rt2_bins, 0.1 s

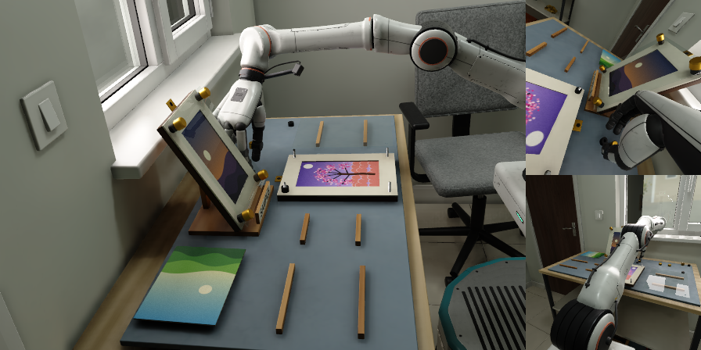R 822 10 60, 0 -1 -100, 45 89 -1, 30, tips 21 41 177, 34 92 178, 9 92 178, -14 57 94, -30 55 84. Base. Camera 631 1179 632, 12 -88 -47, -99 -8 -10

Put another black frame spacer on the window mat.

0 127 129 123 129 129 129 199 128 128 128 128 128 128 128 128 128 128 128 128 128 128 128 128 128 128
